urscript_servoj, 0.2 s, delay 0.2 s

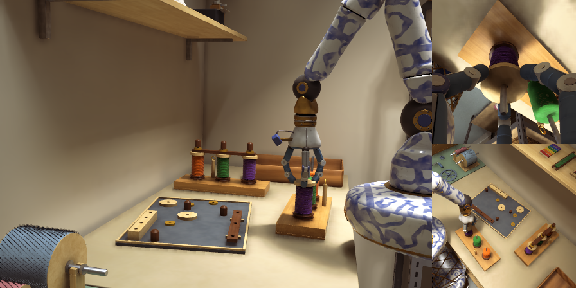R joints 14 11 -1 138 0 31 65, 343 -80 924, -1 0 -100, 17 -98 0, 48, tips 0 -28 146, 25 15 146, -33 20 147. Torso joints 552. Base. Camera 258 1121 1189, 27 -95 -14, -96 -27 2
servoj([0.2438, 0.1921, -0.0254, 2.4147, -0.0055, 0.5453, 1.1311])
rq_move(168)
set_thumb([0.000, -0.028, 0.146])
set_index([0.025, 0.015, 0.146])
set_middle([-0.033, 0.020, 0.147])
set_torso([0.552])
set_base([0.000, 0.000, 0.0000])

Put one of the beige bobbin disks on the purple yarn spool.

servoj([0.2445, 0.1963, -0.0259, 2.4175, -0.0047, 0.5356, 1.1295])
rq_move(161)
set_thumb([0.000, -0.031, 0.146])
set_index([0.027, 0.017, 0.146])
set_middle([-0.035, 0.021, 0.147])
set_base([0.000, 0.000, 0.0002])
